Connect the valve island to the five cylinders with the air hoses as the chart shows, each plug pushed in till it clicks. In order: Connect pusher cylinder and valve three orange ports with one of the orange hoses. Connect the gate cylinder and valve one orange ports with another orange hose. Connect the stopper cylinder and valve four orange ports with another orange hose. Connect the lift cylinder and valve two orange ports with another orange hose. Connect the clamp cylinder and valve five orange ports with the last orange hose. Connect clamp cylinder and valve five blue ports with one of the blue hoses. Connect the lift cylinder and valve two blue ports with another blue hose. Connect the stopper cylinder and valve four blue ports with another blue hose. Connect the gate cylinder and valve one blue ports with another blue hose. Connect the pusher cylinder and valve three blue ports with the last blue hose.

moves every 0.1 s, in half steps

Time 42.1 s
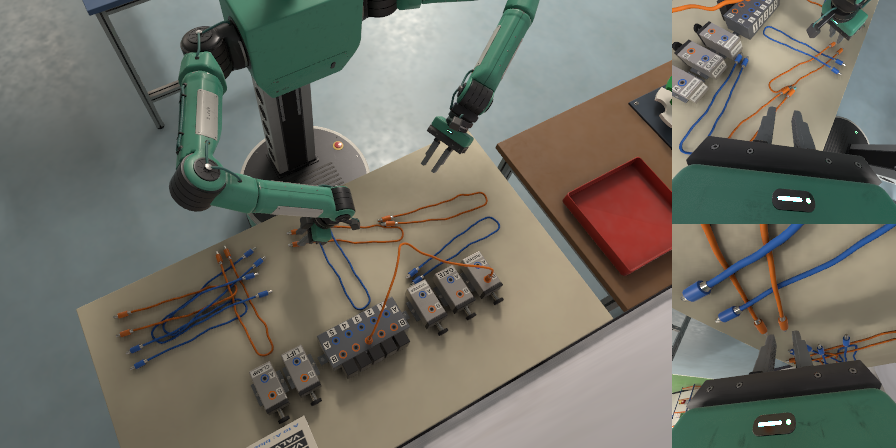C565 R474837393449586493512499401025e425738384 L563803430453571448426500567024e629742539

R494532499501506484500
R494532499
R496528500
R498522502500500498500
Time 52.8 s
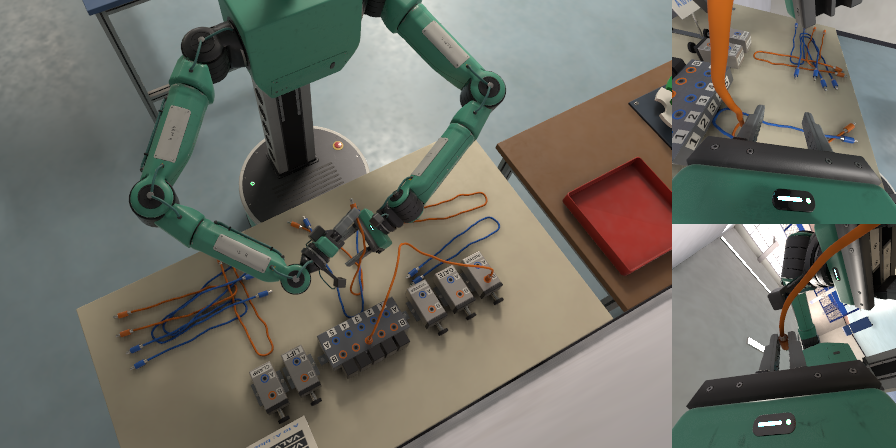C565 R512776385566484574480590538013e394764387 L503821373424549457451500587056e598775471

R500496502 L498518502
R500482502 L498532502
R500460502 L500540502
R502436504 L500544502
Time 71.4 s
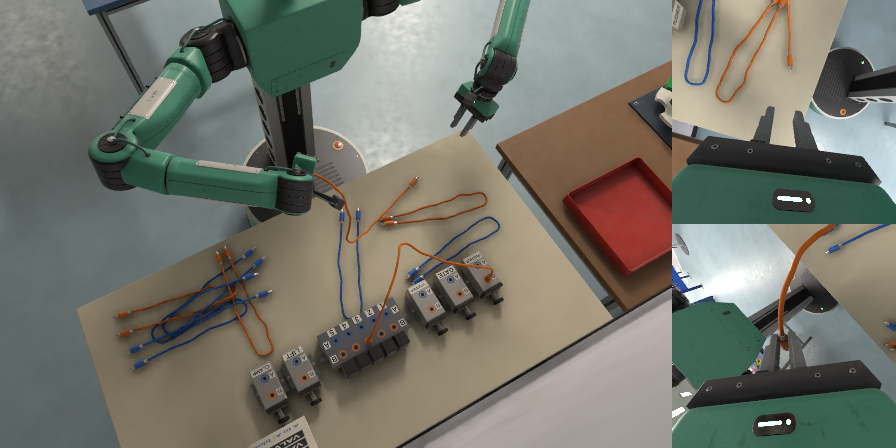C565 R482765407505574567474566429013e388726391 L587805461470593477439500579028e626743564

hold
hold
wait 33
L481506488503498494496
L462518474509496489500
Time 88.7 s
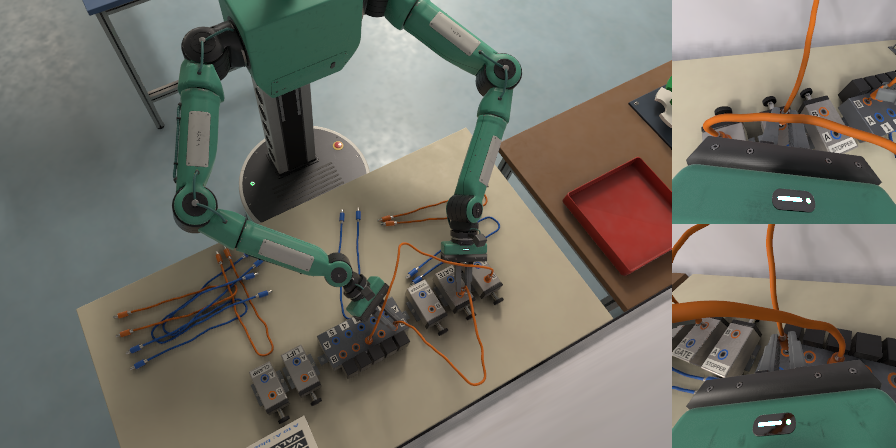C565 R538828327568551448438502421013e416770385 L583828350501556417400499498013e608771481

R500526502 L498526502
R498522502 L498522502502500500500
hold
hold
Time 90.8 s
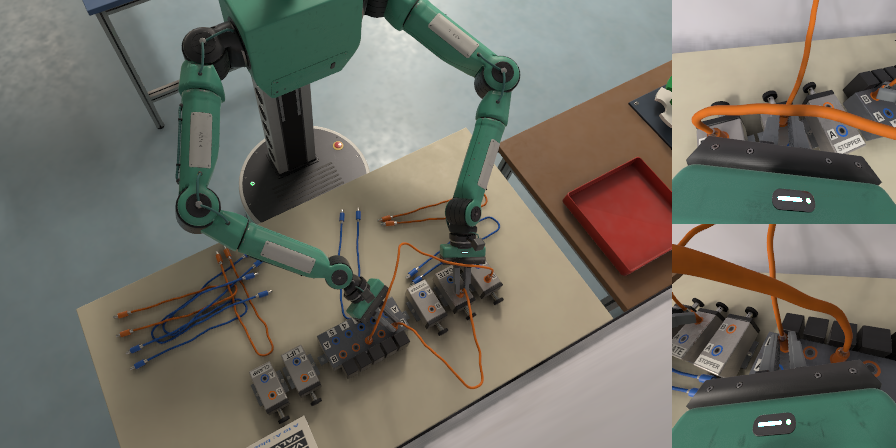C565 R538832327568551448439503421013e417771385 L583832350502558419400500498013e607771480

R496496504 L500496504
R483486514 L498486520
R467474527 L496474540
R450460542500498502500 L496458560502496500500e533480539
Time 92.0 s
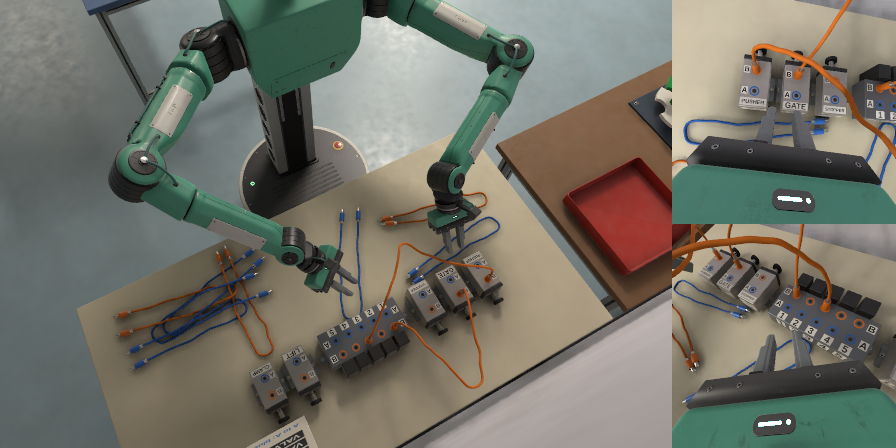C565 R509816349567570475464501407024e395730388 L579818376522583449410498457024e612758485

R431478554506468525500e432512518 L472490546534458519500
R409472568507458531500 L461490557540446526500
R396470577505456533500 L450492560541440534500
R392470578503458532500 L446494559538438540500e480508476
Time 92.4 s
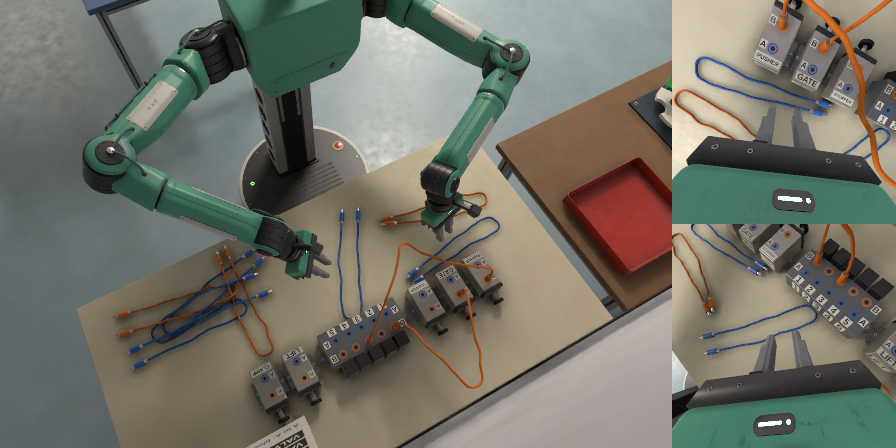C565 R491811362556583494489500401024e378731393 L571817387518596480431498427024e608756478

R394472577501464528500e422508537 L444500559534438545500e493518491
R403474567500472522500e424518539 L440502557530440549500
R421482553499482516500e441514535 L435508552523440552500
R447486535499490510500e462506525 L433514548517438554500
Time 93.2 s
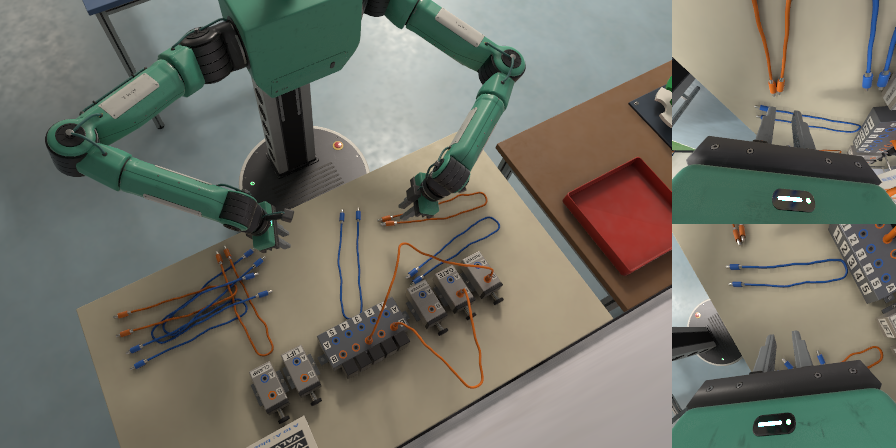C565 R468805378540591505513500401024e359733404 L545825406453588495510500400024e613776492

L477564512499486514500
L489552507
L498528504
hold
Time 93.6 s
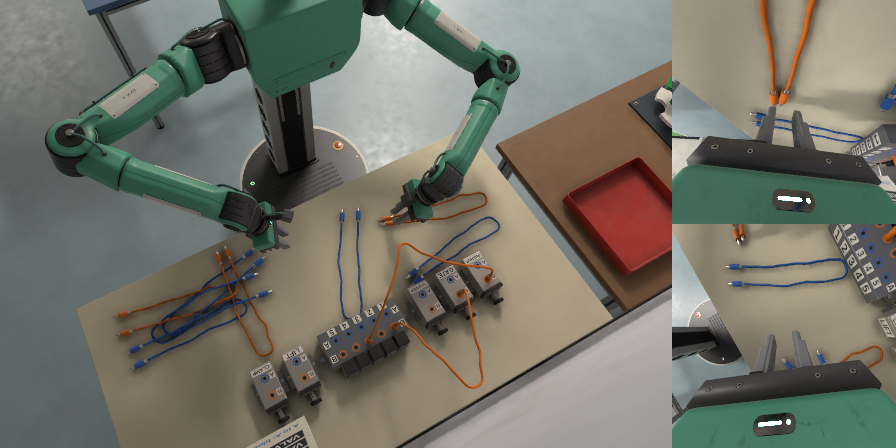C565 R467805377540591505513500401024e359733404 L542836408448585492516500401024e613783495

hold
hold
hold
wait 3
L494502499510502501496
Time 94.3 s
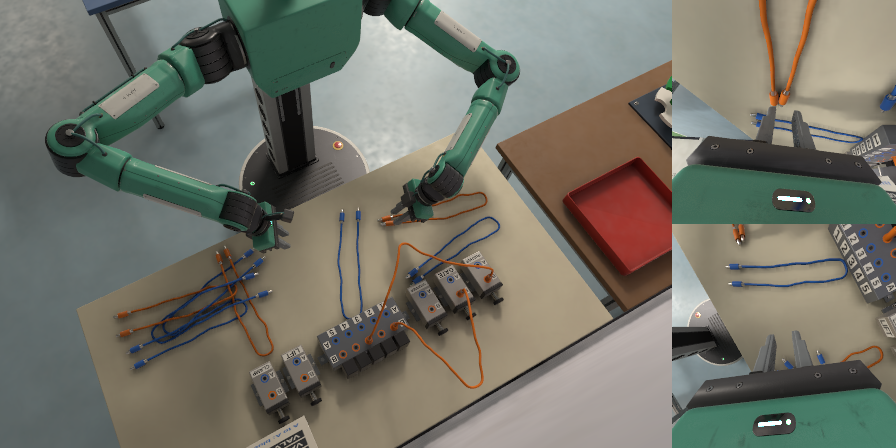C565 R468805377540591505513500401024e359733404 L542836408448585493516501401024e613783495

L488508499522504502500
L484516499540506506500
L484520501552508507500
L486520501550508507500
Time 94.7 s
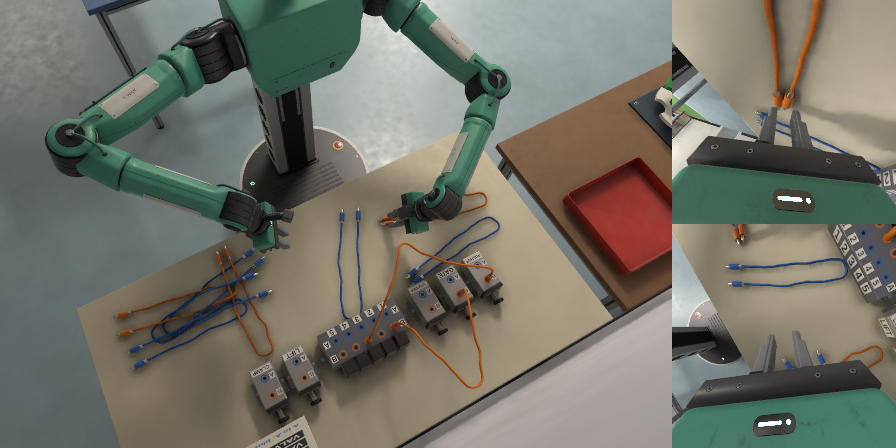C565 R468805377540591505512500401024e359733404 L539840407444580521510531406020e605784484

L490520503538506506500
L494520503522502502500
L498518504
L502510504
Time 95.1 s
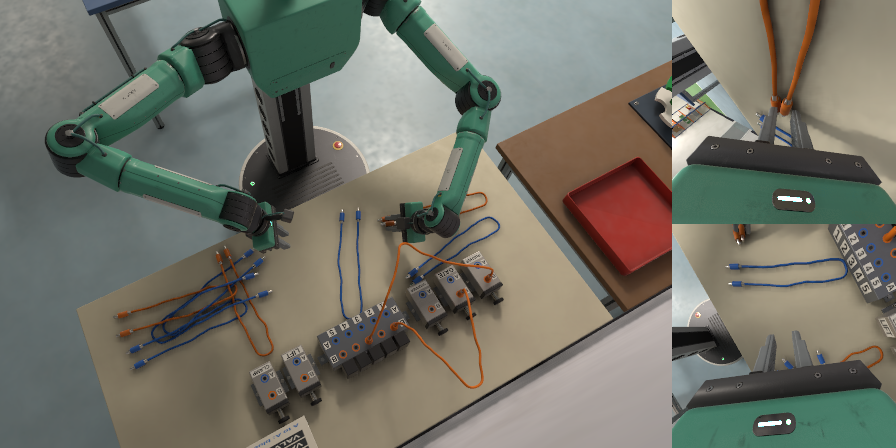C565 R467805377540591505513500401024e359733404 L538844407443576533508544411020e598786477

hold
hold
L500498502498500500492
hold
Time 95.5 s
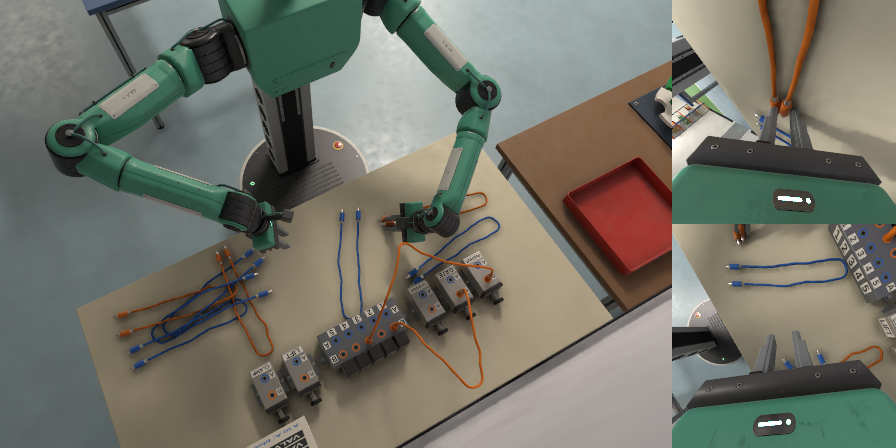C565 R467805377540591505512500401024e359733404 L538844407444576532508543410014e598786477

hold
hold
L500498500
L501498494
L501498488
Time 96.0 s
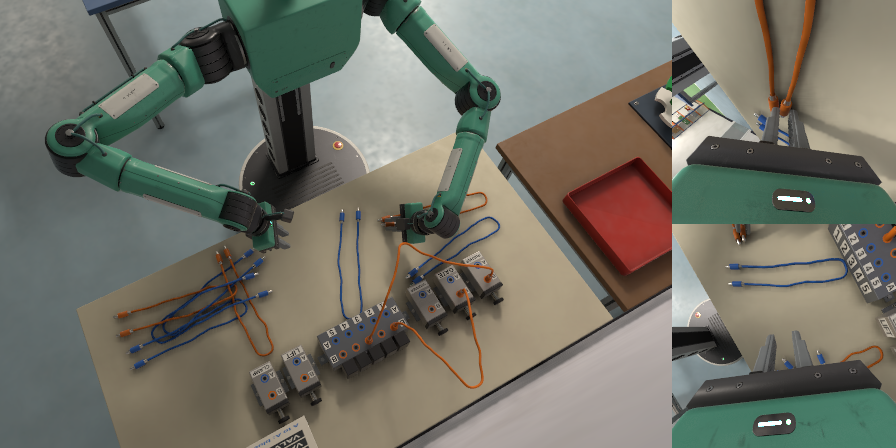C565 R467805377540591505512500401024e359733404 L538844406443576532508543410014e598786476

L501498484
L503498484
L503498486500500500500
L501498492
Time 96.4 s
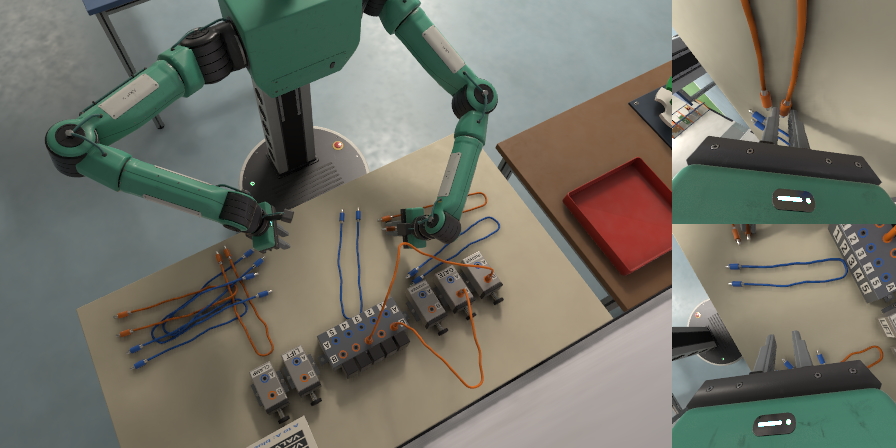C565 R467805377540591505512500401024e359733404 L538844403443576532508544410014e595786474

hold
L502498502
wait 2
L502498502500500500510
hold
L500498502
hold
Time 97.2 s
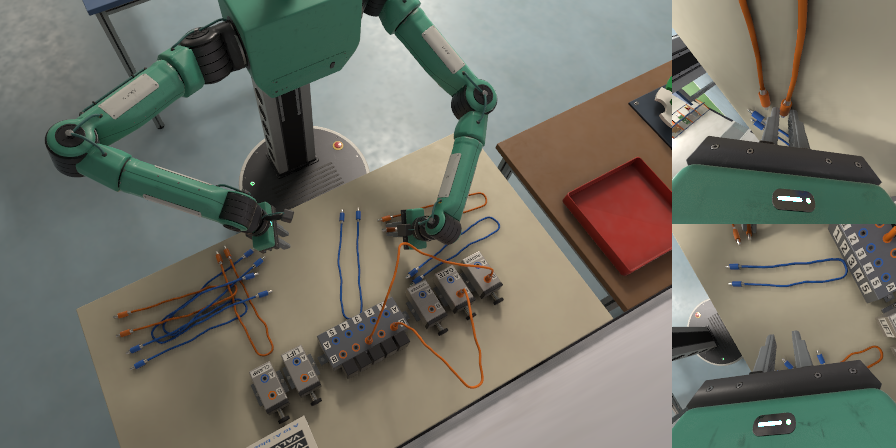C565 R467805377540591505512500401024e359733404 L538844402443576532508544410014e595785473

hold
hold
L502494502496500500500
L504482502490500499500
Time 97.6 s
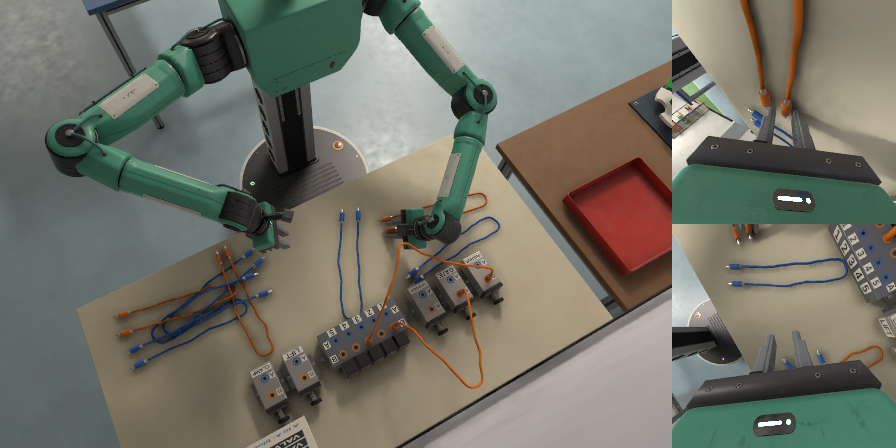C565 R467805377540591505512500401024e359733404 L538844402444576532508543410024e595785473

L508474503480500498500
L510474503466500499500
L512478503458500498500
L516480505456500498500
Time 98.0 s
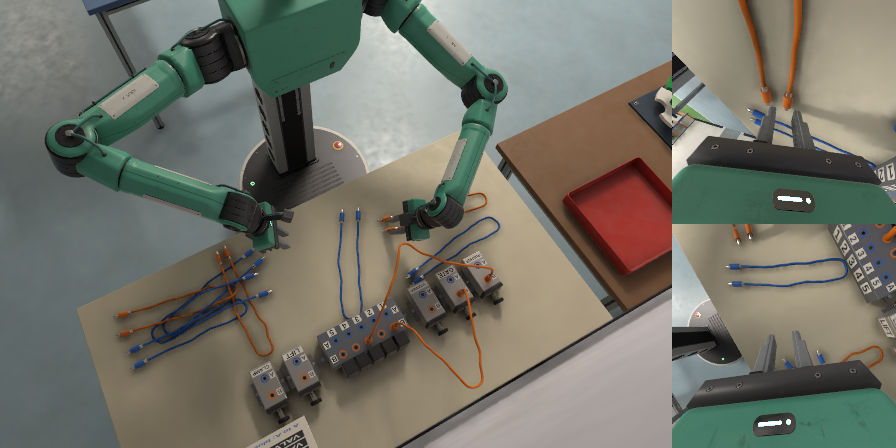C565 R467805377540591505513500401024e359733404 L540839402445582514509522403024e603783481

L516482505462500498500
L515486507472500499500
L511490507484500499500
hold
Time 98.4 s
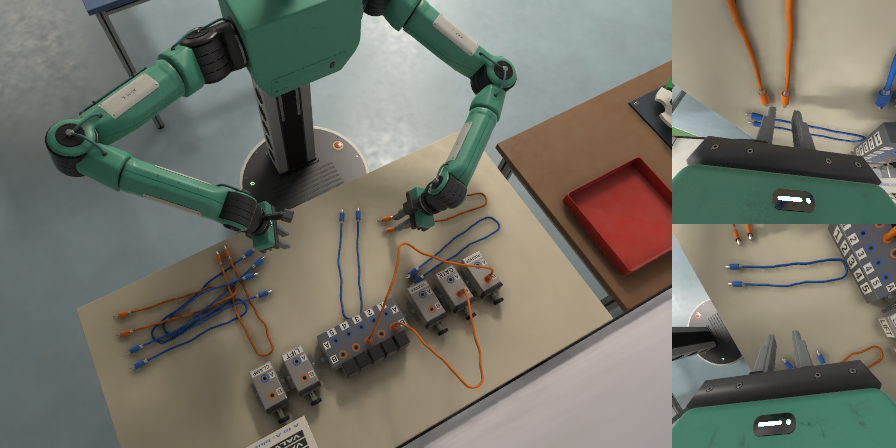C565 R468805377540591505512500401024e359733404 L543836403446584496509501400024e610783490

L502498502498500500500
hold
hold
L496506502500498500500
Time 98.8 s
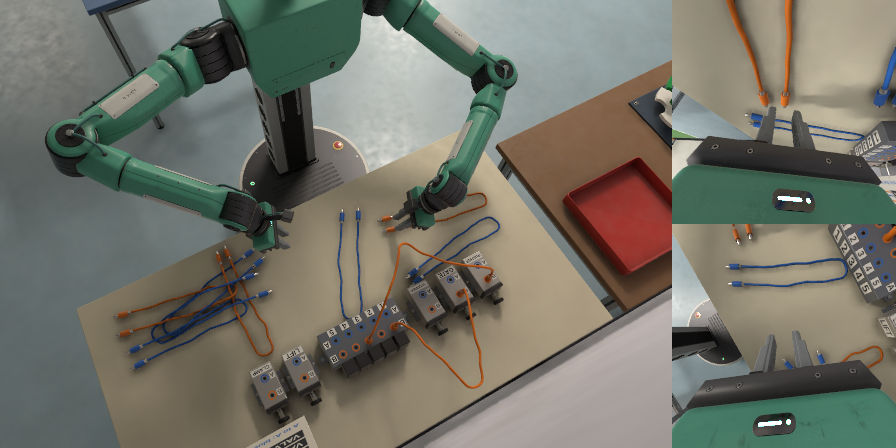C565 R468805377540591505513500401024e359733404 L543837403447584495509500400024e610783491

L492514501500494500500
L490524503500488500500
L492530501500484498500
L494530501500488498500
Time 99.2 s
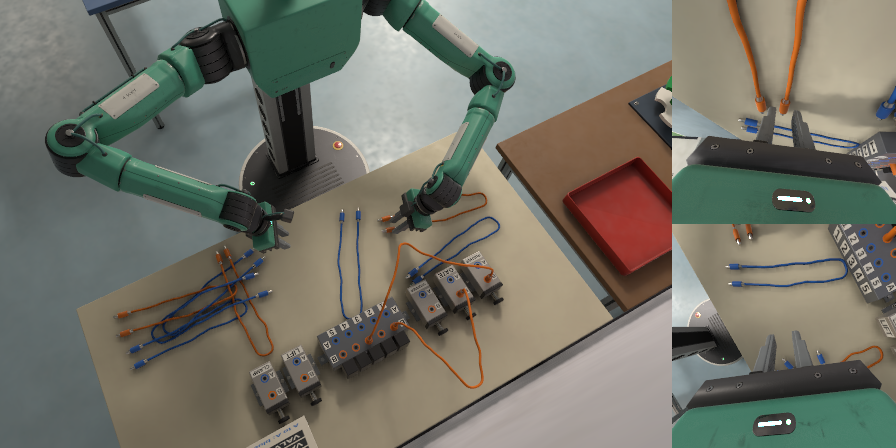C565 R468805377540591505513500401024e359733404 L541842403448585491518500402024e610785492

L496528502
L498524502
L498516502
L500506502
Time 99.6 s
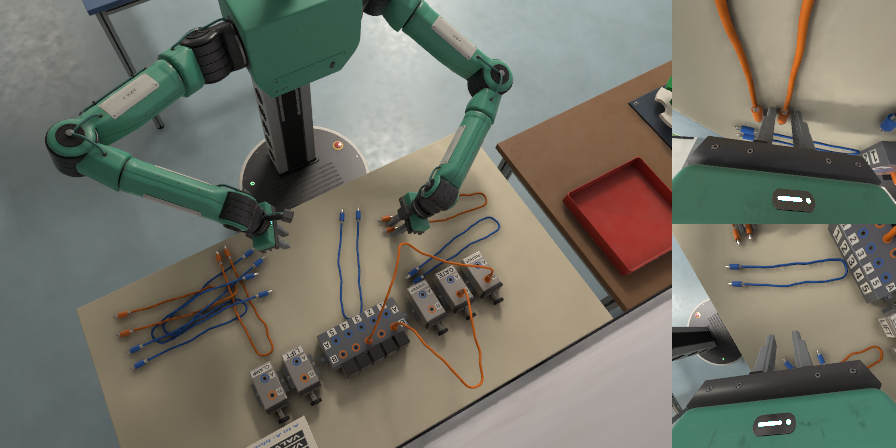C565 R468805377540591505512500401024e359733404 L541846403448585491518500402024e609787492

hold
hold
L500502502500500500476
L502496504
L505476507
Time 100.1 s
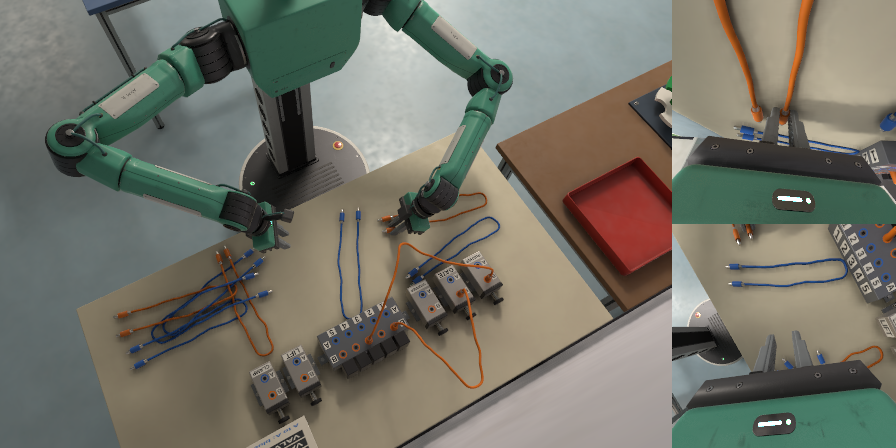C565 R468805377540591505512500401024e359733404 L541846403448585490518500402013e609787492

L513448509
L532420519498504498500
R503498506 L553406531500510496500
R521500514498500502500 L575406541501526492500
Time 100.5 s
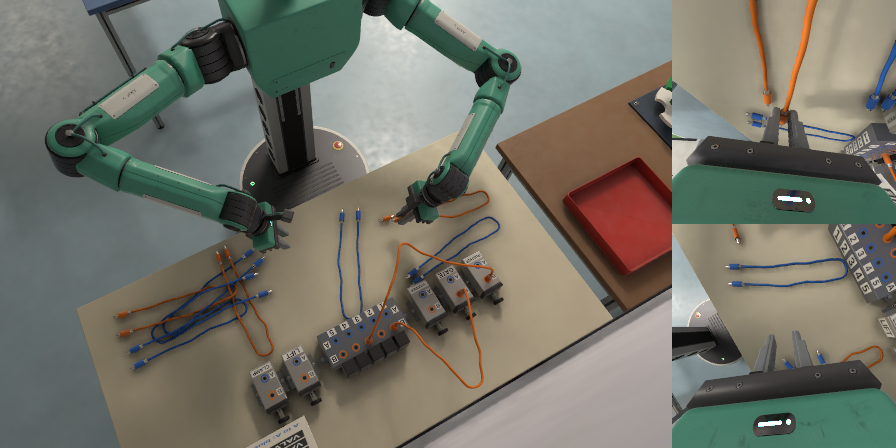C565 R468805378540591505512500401024e359733404 L547832406449586492515499401013e614780496

R542504522497498506500 L588414550501542486500
R567508532499498512500e582468455 L595424555500554482500
R588512542498496518500e618456445 L599432555498562482500
R600514549496494526500e648450443 L601440556496566480500
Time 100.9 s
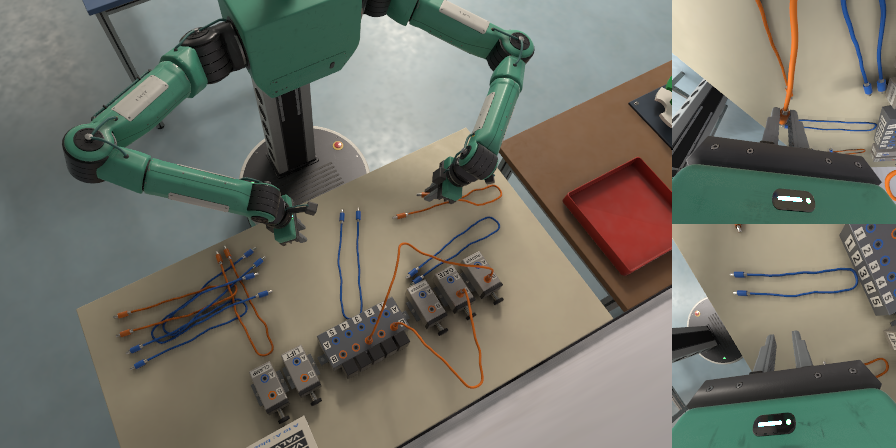C565 R481807384532594505514500401024e375727396 L566816417459591507479499402013e620768501

R603516554495494530500e675458450 L601446554494568479500
R603520554493494535500e690462463 L599452553490568479500
R602522552492492539500e703472481 L600456551488570481500
R600524551490490541500e707484501 L600460551486570483500
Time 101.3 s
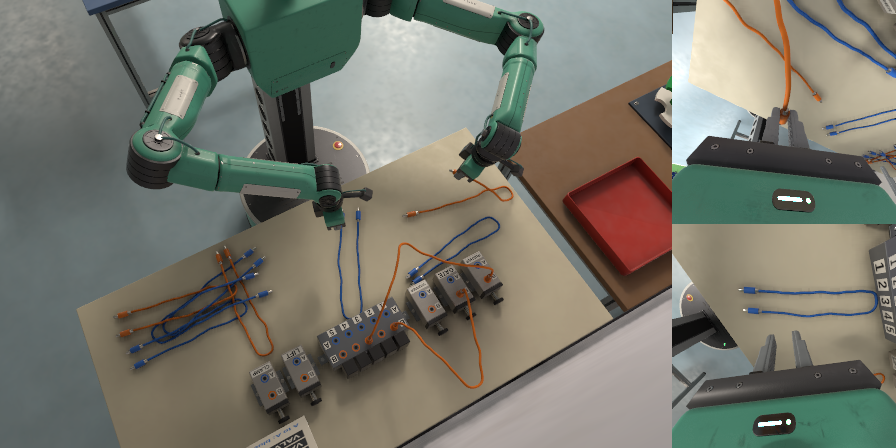C565 R503812394507600501519500402024e414718388 L587806428479597516435498424013e624759509

R598524549490490543500e707500519 L600462549485568487500
R594530547488490545500e705516537 L600468549483568488500
R592534547488490547500e698532555 L600472547481566490500
R588542544488490545500e686552570 L598482547481560492500
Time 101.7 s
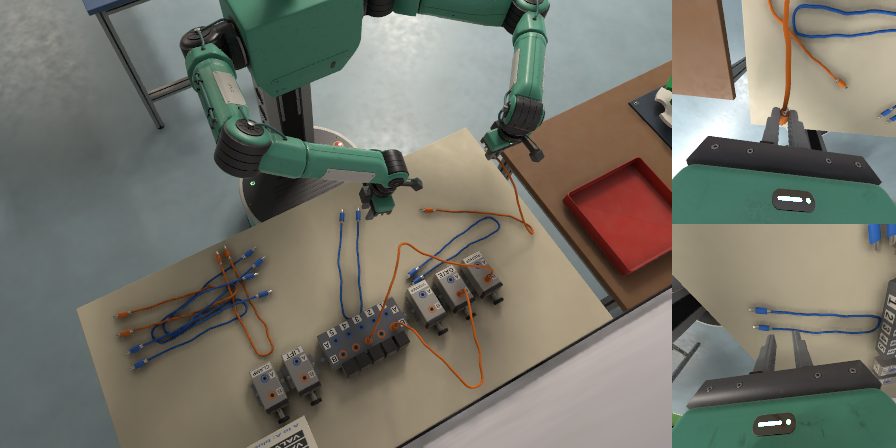C565 R524818405474596493526500403024e457720395 L609799438495599509406498465013e628755525

R583548540486492541500e664574575 L590490545484552495500
R565554532489492533500e623596562 L571500537488538497500
R546556524492494523500e577604541 L546506524492524497500
R525552512e538590520 L521506510496512498500
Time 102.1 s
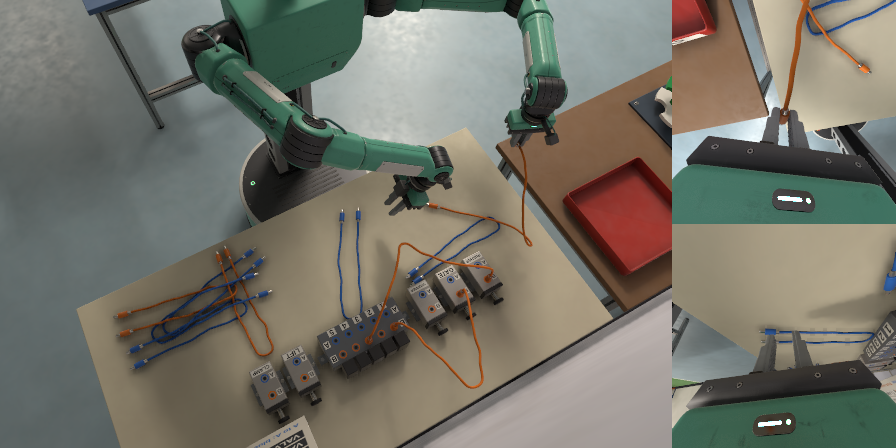C565 R539829412451586485531501405024e483738408 L625799446499600500400499493013e629754538

R510544505498498502500e519564510
R500526500e509528507
Re508512505
hold
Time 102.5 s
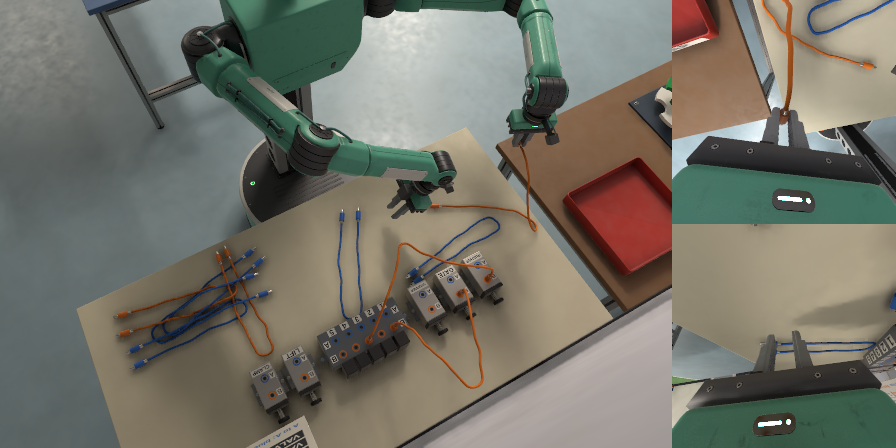C565 R541836413450585483532500405024e486746410 L626800446500600500400500495013e629754539

R498500500
hold
hold
R496498500
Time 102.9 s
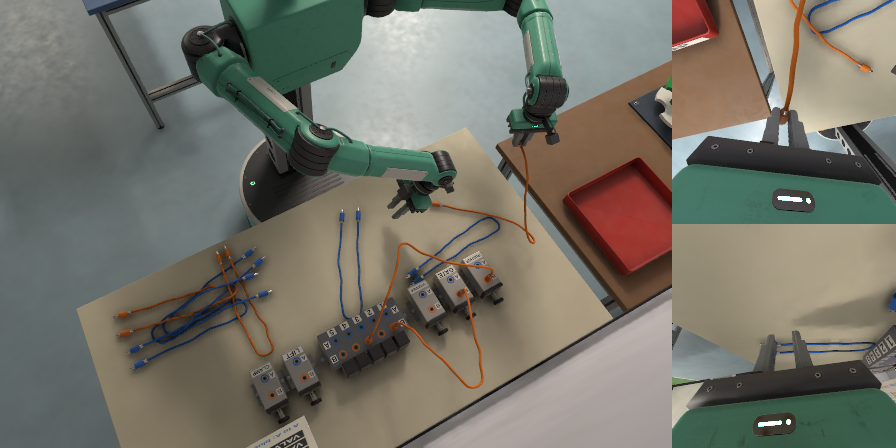C565 R541836413450585483532500405024e486746409 L626800446500600500400500495013e629754539

R494498499 L494496499
hold
R496498500
hold
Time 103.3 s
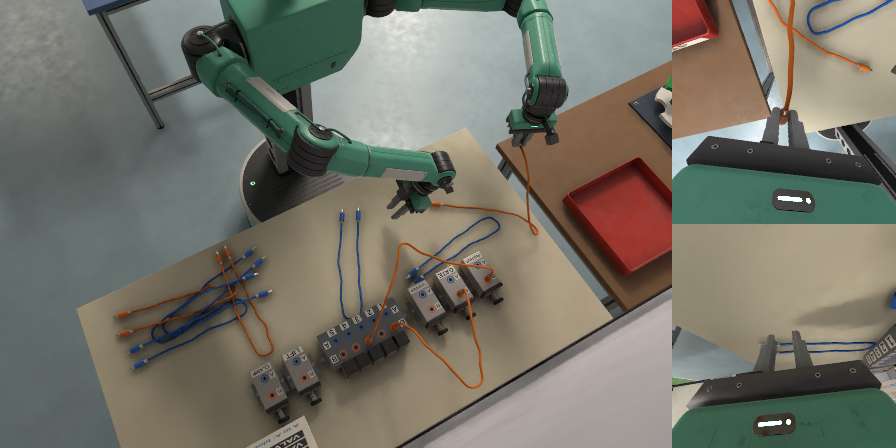C565 R540836413450585483532500405024e485746409 L626800446500600500400500495013e629754539

hold
L496498502
hold
hold
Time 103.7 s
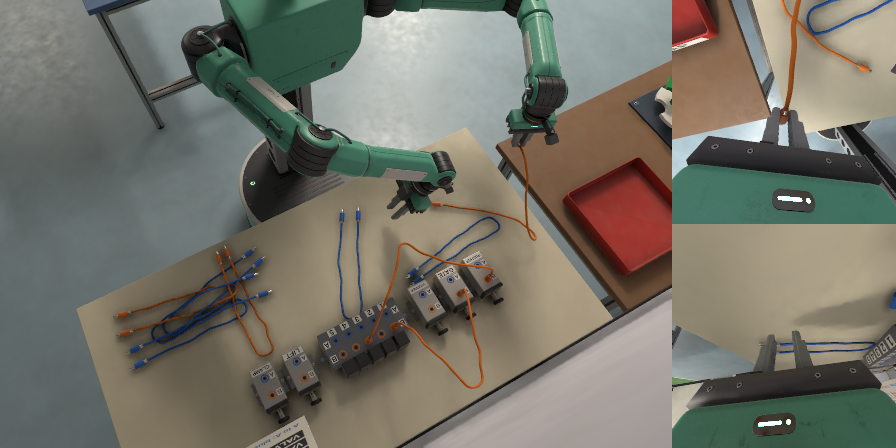C565 R540836413450585483531500405024e485746409 L626800446500600500400500495013e629754539

hold
hold
hold
hold
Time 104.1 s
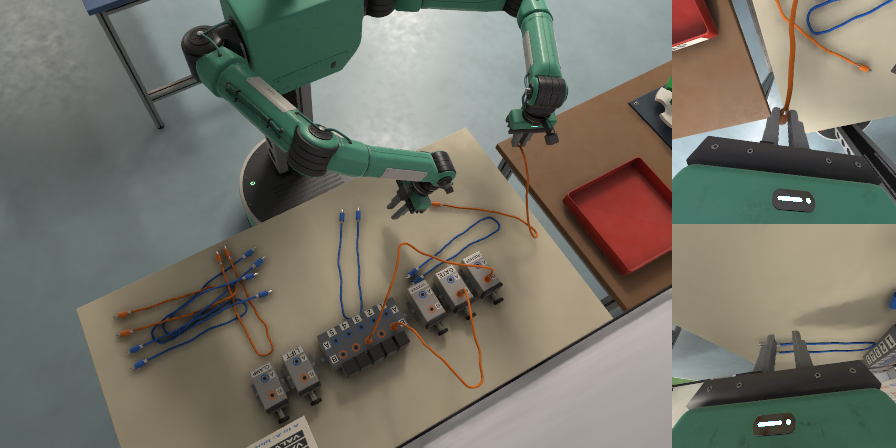C565 R540836413450585483532500405024e485746409 L626800446499600500400500495013e629754539

hold
hold
hold
hold
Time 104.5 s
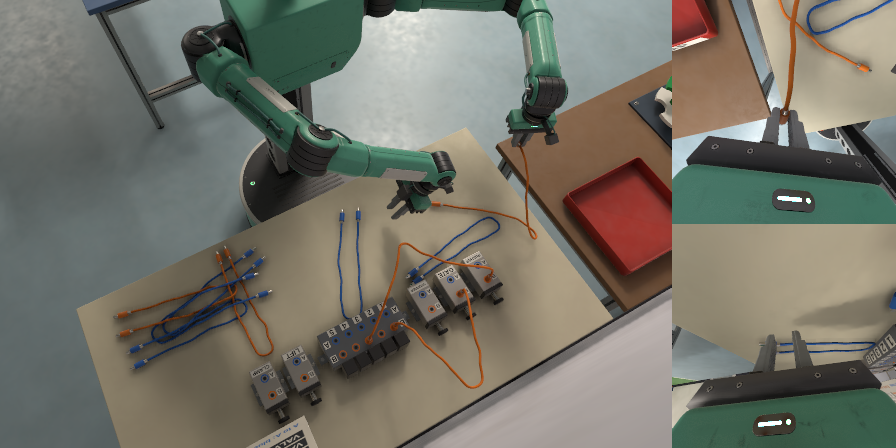C565 R540836413450585483532500405024e485746409 L626800446499600500400500495013e629754539

hold
hold
hold
hold
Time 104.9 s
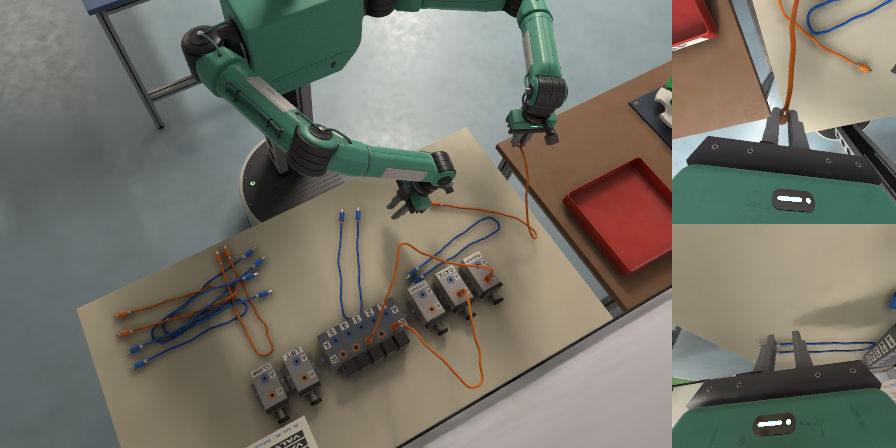C565 R540836413450585483532500405024e485746409 L626800446499600500400500495013e629754539

hold
hold
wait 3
L494496499 B500501500
L492496497 B500503500
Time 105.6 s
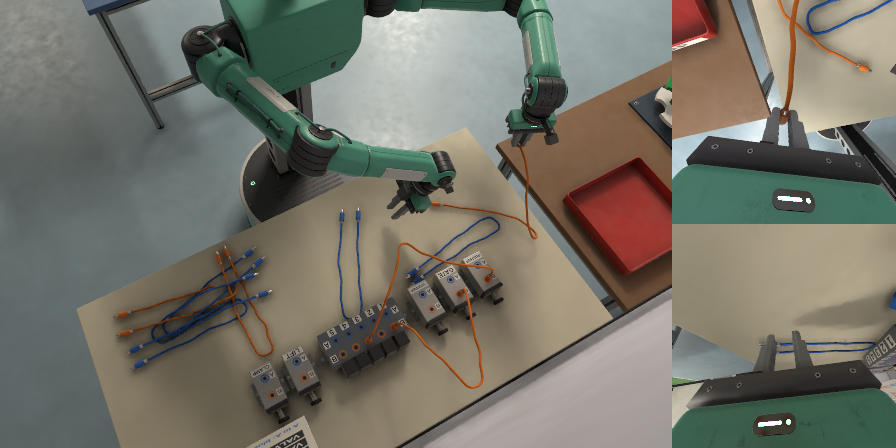C565 R541836413450585483532500405024e485746409 L625800446500600500400500495013e629754539

L488498497 B500505500
L486498495 B500507500
L480498494 B500509500
L479498492 B500511500
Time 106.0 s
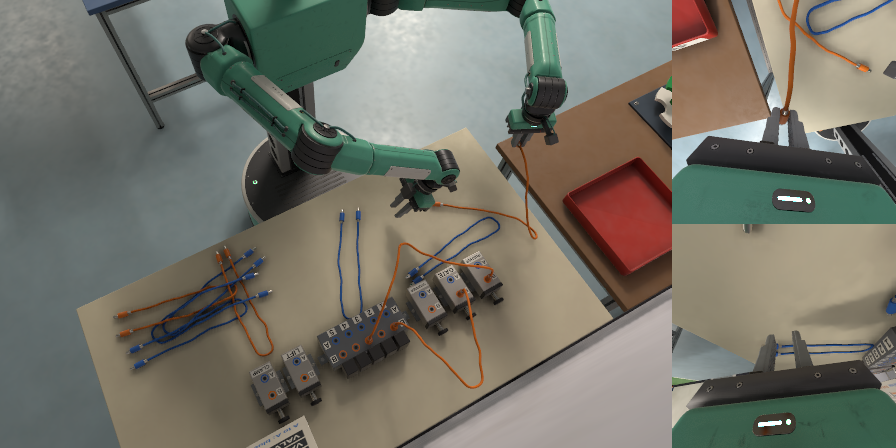C565 R544836414450585483532500405024e488746411 L625800446500600500400500495013e632754538

L475498490 B500512500
L473496489 B500513500
L471496489 B500514500
L471498487 B500515500
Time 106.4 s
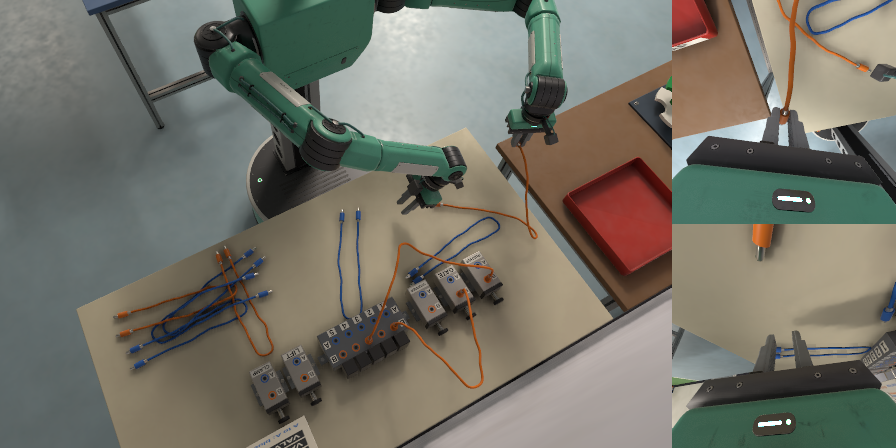C565 R549836417450585483531500405024e493746413 L625800446500600500400500495013e637755538

L469498487 B500516501
L467498487 B500516501
L467498487 B501516500
L467498487 B501517500
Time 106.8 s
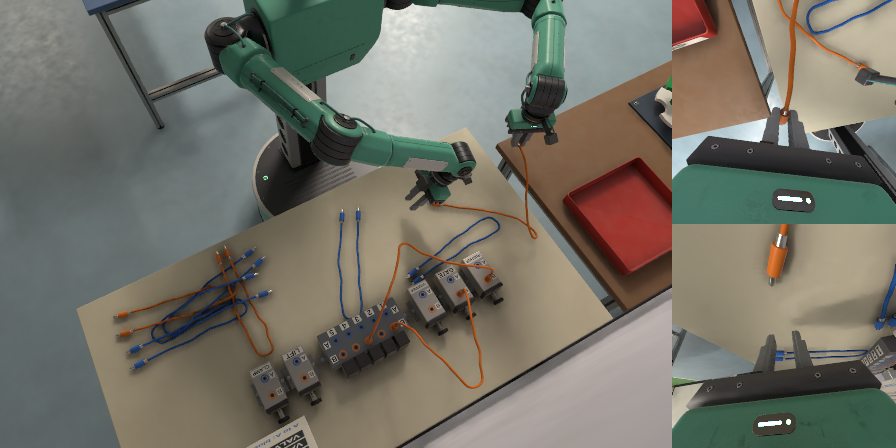C565 R555836420450585483532500405024e499746416 L625800446500600500400500495013e642755537

L467496485 B500517500
L471498487 B500516500
L471496489e498498482 B500514500
L471496489e498496482 B500513500
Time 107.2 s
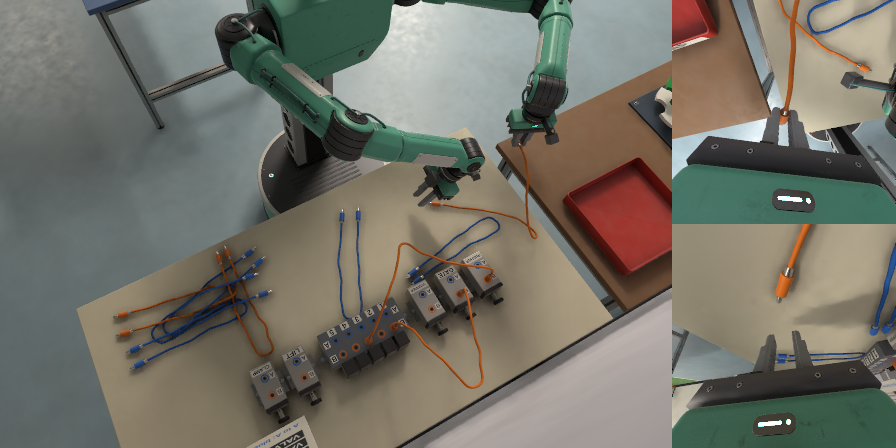C565 R561836423450585483532500405024e505746419 L626800446499600500400499495013e648755536

L473496487 B500512500
L477498490 B500511500
L483498492 B500510500
L484498497 B500508500
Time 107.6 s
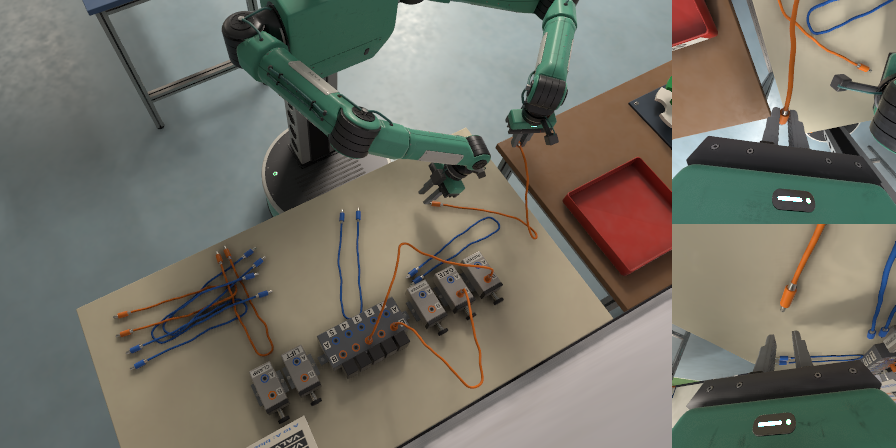C565 R565836425450585483532500405024e509746421 L626800446499600500400499495013e652755535

L488496497 B500506500
L490496497 B500504500
hold
hold
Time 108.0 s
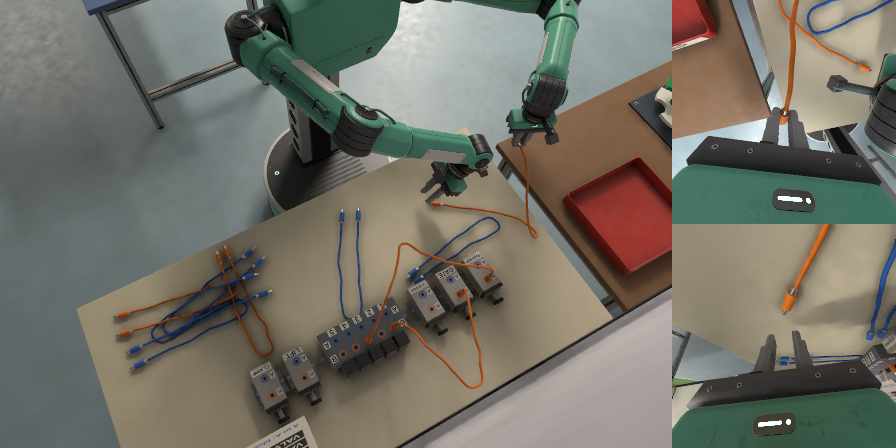C565 R566836426450585483532500405024e511746422 L626800446499600500400499495013e653755534

hold
hold
hold
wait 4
R498496502500502500500
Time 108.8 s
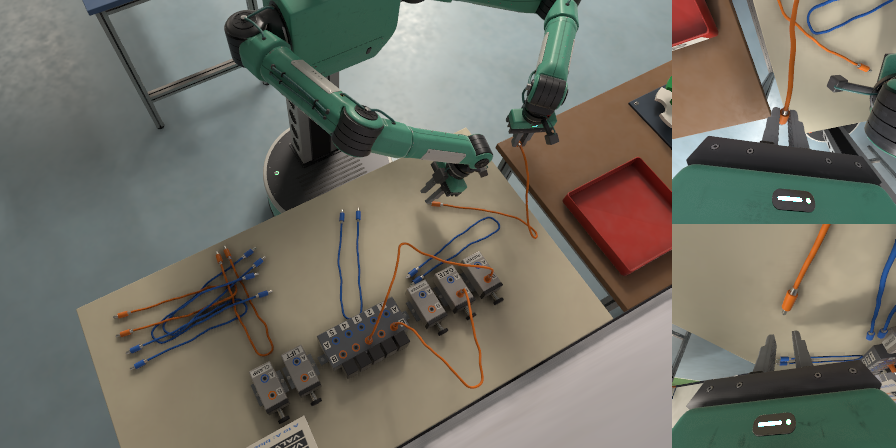C565 R566836426450585483532500405024e511746422 L626800446499600500400499495013e653755534

R502484500500508500500
R508472499500518500500
R522472496500532500500
R535482495498542500500
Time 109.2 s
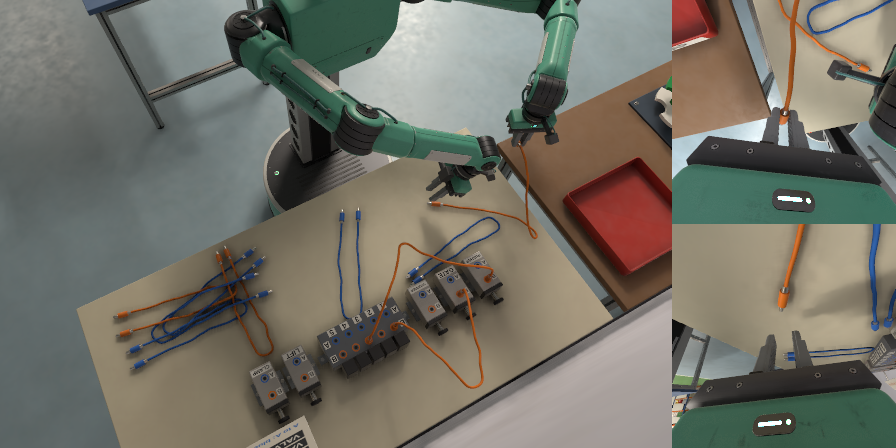C565 R570831425448585492515500401024e512746423 L626800446499600500400499495013e653755534

R541498492498546500500
R541510492500544500500
R529520495500532500500
R516524497498518500500
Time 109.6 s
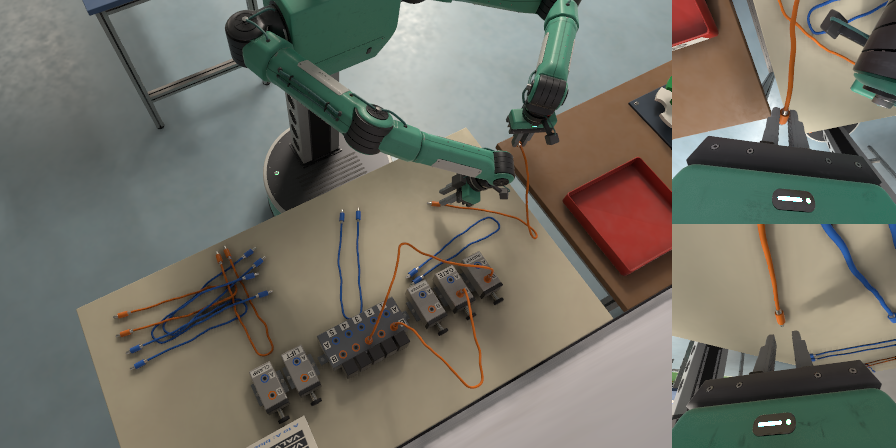C565 R578834423447585507487500401024e518755429 L626800446499600500400499495013e653755534

R504516500
R498504500
hold
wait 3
R498498504
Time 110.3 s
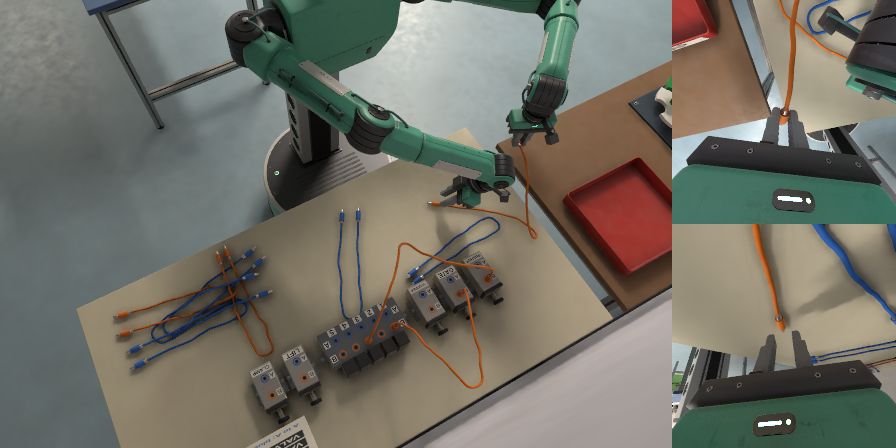C565 R578836423447585507486499401024e519757431 L626800446499600500400499495013e653755534

hold
hold
hold
R494504503
R491512505502500500500
